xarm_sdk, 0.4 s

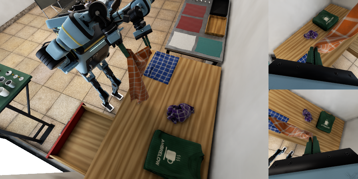R 543 -100 1383, 53 7 -85, 68 -63 37, 2. L 520 128 1243, 68 -22 -70, -57 -76 -32, 2. Base. Camera 884 -434 1852, -35 37 -86, 78 62 -5
right.set_servo_cartesian([542.7, -100.4, 1382.6, 156.3, -22.2, 56.7])
right.set_gripper_position(15)
left.set_servo_cartesian([519.8, 127.8, 1243.3, -155.1, -39.8, -53.5])
left.set_gripper_position(15)
base.move(0.0, 0.0, 0.0)

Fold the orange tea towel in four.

right.set_servo_cartesian([532.1, -132.6, 1371.2, 151.4, -16.4, 67.8])
right.set_gripper_position(0)
left.set_servo_cartesian([515.4, 129.5, 1273.4, -152.6, -28.2, -65.3])
left.set_gripper_position(0)
